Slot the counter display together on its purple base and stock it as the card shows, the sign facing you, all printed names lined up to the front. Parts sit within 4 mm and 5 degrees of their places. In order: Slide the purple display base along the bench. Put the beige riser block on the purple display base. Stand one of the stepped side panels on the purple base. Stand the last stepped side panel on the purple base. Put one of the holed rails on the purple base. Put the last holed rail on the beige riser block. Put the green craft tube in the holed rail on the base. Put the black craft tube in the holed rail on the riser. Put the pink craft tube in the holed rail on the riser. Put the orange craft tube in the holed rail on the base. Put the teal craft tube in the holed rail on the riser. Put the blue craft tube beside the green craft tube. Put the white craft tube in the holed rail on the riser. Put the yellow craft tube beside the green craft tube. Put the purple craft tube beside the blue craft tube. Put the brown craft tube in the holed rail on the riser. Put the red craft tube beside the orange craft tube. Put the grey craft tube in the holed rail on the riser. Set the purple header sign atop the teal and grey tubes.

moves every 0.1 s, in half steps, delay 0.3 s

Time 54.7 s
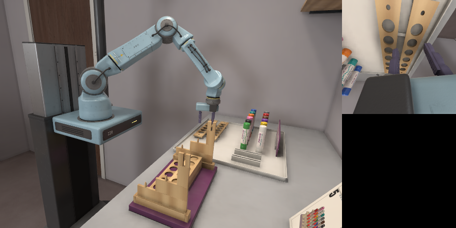C517 R556579483500600500401500516048e498473502

R524510548500524500500
R517506533500516500500
R507504515
hold
R500500500
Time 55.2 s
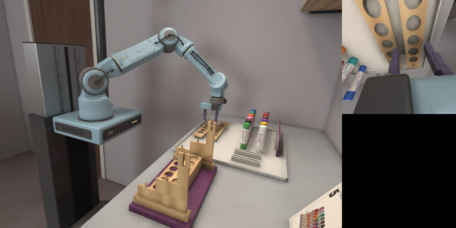C517 R564583500500600500410500544048e499483516

hold
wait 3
R494506494500502500500
R485512489
R479520482
R474526476
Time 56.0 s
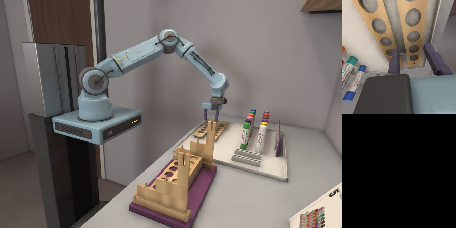C517 R564583501500600500411500545048e500484517

R483532483
R494532494
R498526500
R498516500
hold
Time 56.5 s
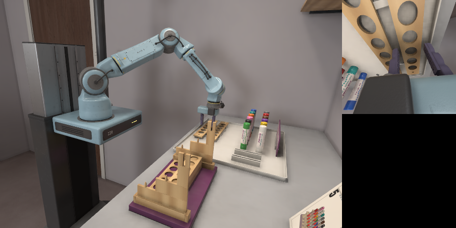C517 R559589496500600500411500546048e500484515

hold
R500500500500500500460
R500500500500500500460
R500500500500500500460
R500500500500500500490
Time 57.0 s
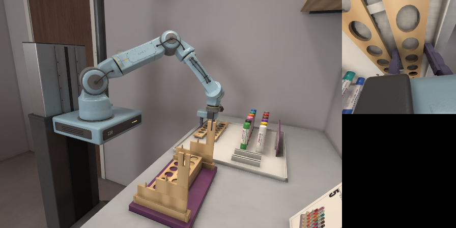C517 R559593497500600500411500546048e501487515

R500500500500500500490
R500500500500500500490
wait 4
R500494500
R500484500
R500470500
R496462494
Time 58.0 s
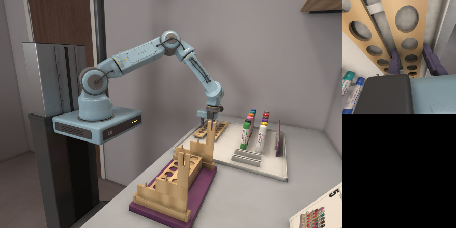C517 R559593497500600500411500546043e501487515

R477468464
R458478429e487460467
R449482412
R445480410
R445480410500498500500
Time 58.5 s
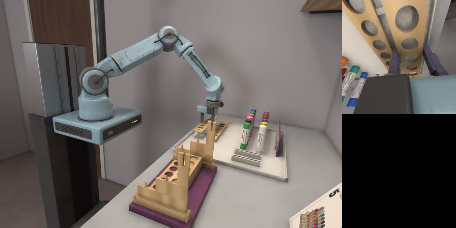C517 R557586493500600500411500546043e499480513

R445482410
R447482410
R447480412
R447480412498498500500
R445480410
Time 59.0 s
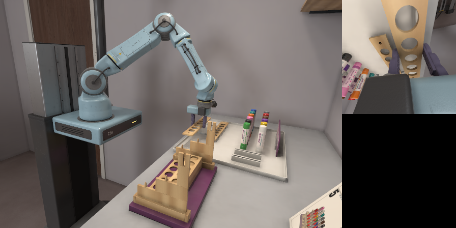C517 R542580469501600501411500545043e495469498

R447482410
R447482410
R447482412
R447480412500498500500
R449482412
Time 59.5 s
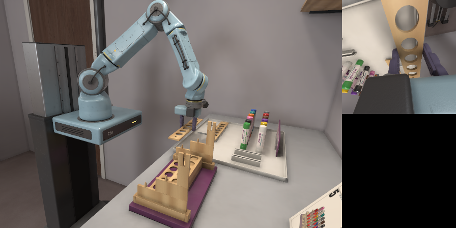C517 R527575444501600500410500544043e490460481

R449484410
R455488407498498502500
R462494401
R472504400
R480510397
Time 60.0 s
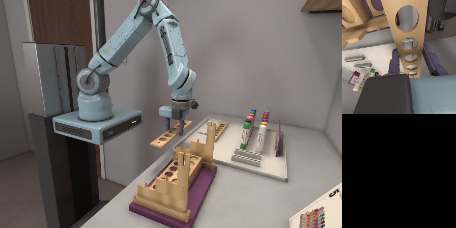C517 R512570419501600500410500543043e484456464

R488516397
R495518408
R499516432500498498500
R499510458
R498502480
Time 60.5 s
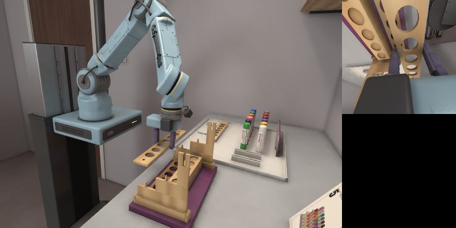C517 R505571391500600500409500542043e484462445

R500500494
hold
hold
hold
hold
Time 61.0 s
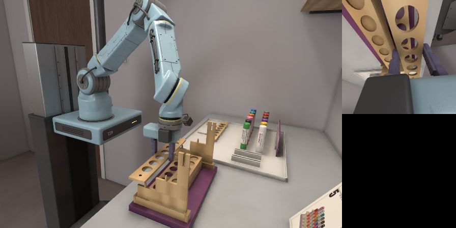C517 R504574381501600500409501542043e484467437

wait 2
R504502498
R510504497500500502500
R516504497
R518504495500502502500
R512510495
R504514498
R500514500
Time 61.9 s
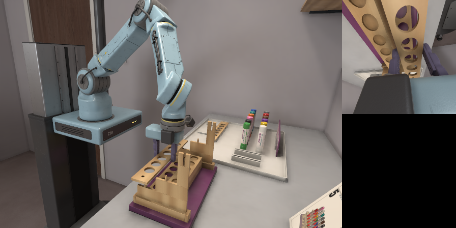C517 R506574380500600500409500542043e485468437

R498514500
R500516500
R500514500
R500508500
hold
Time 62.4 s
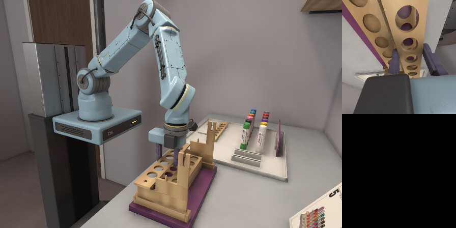C517 R508578380499600500409499542043e487471436

hold
R500502502500500500514
R500502502500500500507
hold
hold
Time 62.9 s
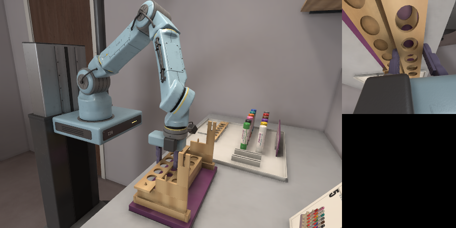C517 R508579380499600500409499542043e488472435

hold
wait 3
R502496498
R504490498
R502472500
R501456508500500500503
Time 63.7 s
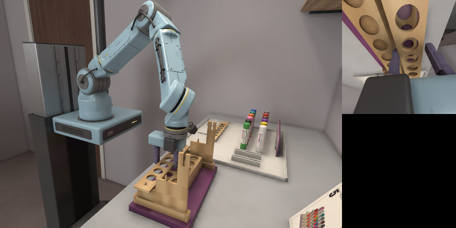C517 R508580380499600500409499542050e488472435

R505458544500500500503
R513470585500500500496
R522480607
R526484604
R536490604
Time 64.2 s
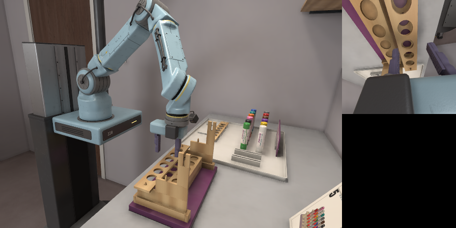C517 R509571386499600500409499542051e486467440

R544498601502502500500
R553506594
R559510590e527512568
R565514591500500500500e529518568
R567516589500502500500
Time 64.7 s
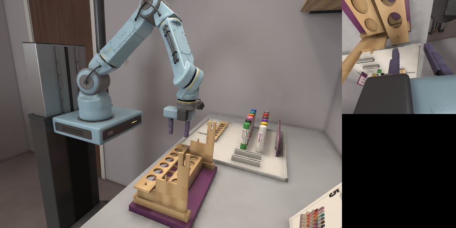C517 R519568415500600500410500543048e487459461

R565516583
R565516585
R565516587
R567516587
R567516587500502498500
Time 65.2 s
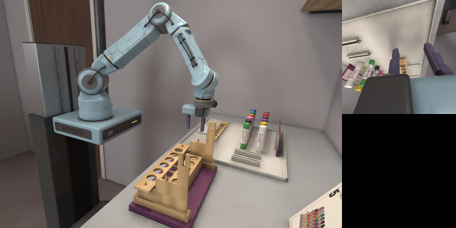C517 R537572439499600500410499544048e494464478

R565516585
R565516583
R567516585
R567516587
R565516585
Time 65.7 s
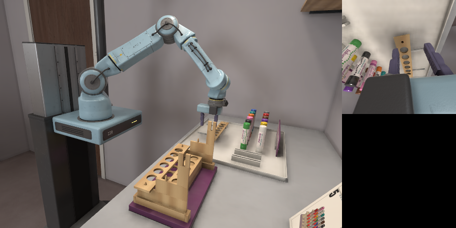C517 R555577463500600500411500545048e500473494

R563516583502502500500
R558514578
R545510559
R529508536
R515504517
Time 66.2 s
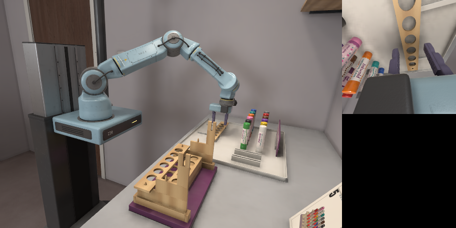C517 R573581486499600500411499546048e505487506

hold
hold
hold
hold
hold
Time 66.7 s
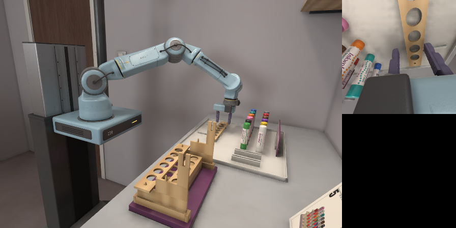C517 R579583493500600500411500546048e508495509

hold
R494504494
R485512489
R477522482498500500500
R472530480
R481534487
R492534495
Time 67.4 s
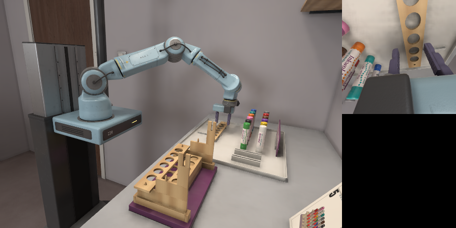C517 R577584492500600500411500546048e507494508

R498526498
R498514500
hold
R500502500
R500500500500500500460
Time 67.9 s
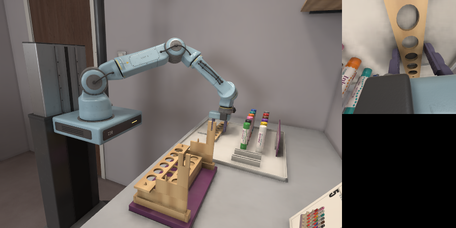C517 R573592489500600499411500546048e508496508

R500500500500500500460
R500500500500500500460
R500500500500500500490
R500500500500500500490
R500500500500500500490
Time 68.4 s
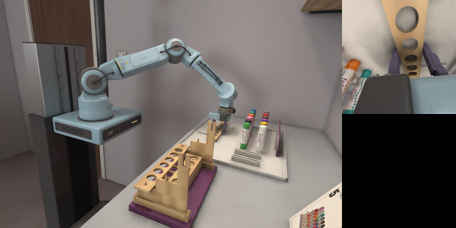C517 R573593489500600499411500546044e508496508

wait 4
R500494500
R500486500
R500472500
R496460496
R468454474
R438454451
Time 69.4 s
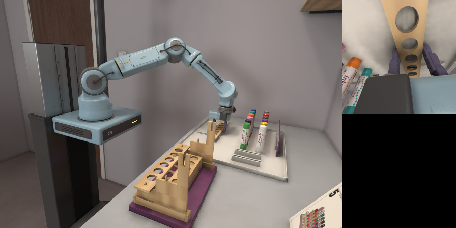C517 R573591489500600500411500546043e508495508

R427452437
R427454431500498500500
R432460425
R438466419
R445472412e481464457
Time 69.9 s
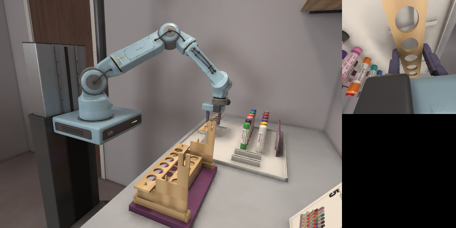C517 R560578478500600500411501546043e501480505

R451476403498498502500e486472451
R456482401
R460484401
R460484401
R460486401
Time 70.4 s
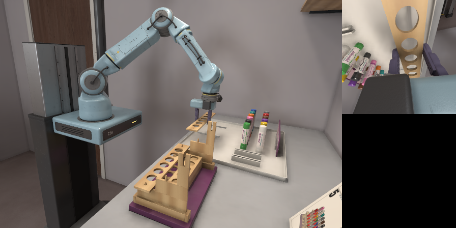C517 R544570454500600499410500544043e494466493

R462486401
R462484401500498500500
R460484399
R460484399
R460484401
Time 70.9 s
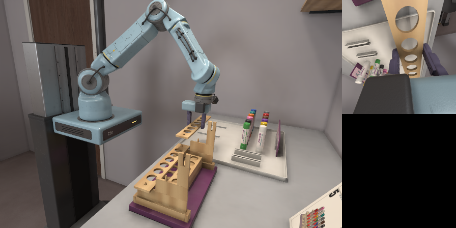C517 R533566427500600500410500544043e492462475

R460484401498500500500
R460486399
R462488401500498500500
R463496405
R465504410
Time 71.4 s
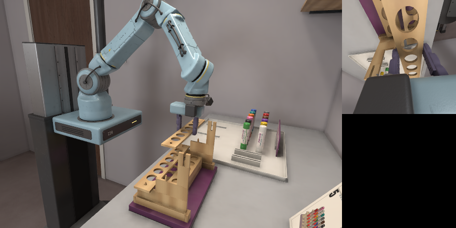C517 R522561399500600499410500543043e488461457

R475518440
R488524471
R497516490498500500500
hold
hold
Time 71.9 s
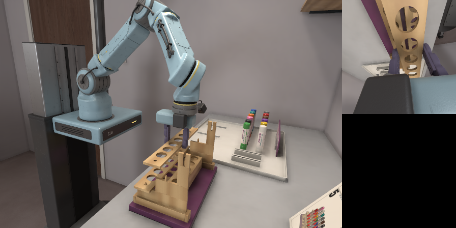C517 R513563378500600500409500542043e485466440

hold
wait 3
R510504495
R521506490
R531510488502498502500
R533512485
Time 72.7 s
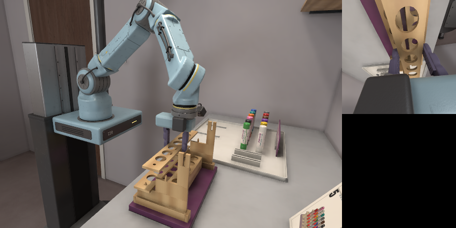C517 R513564377500600499409500542043e486467439

R523512488
R508512497
R500514502
R500516500
R500516498
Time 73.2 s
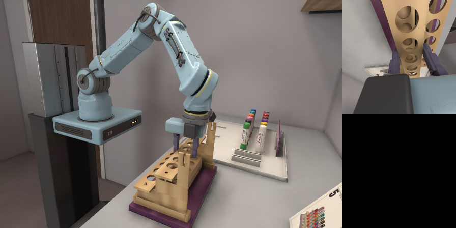C517 R520567374499600500409499542043e489474436

R500514500
hold
hold
hold
R500504500500500500515
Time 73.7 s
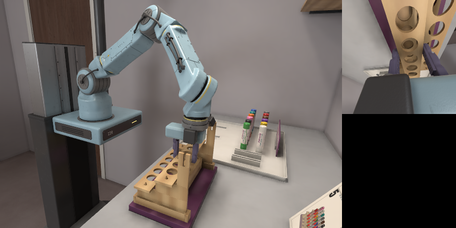C517 R520571374499600500409499542043e490476435

R500504500500500500507
hold
hold
hold
hold
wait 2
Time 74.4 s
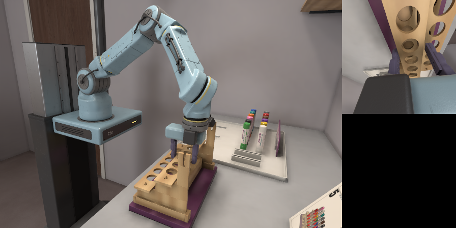C517 R520571374499600500409499542050e490476435

R500498502
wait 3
R502496498
R502488498
R502472498
R496456504500500500469
R472456528
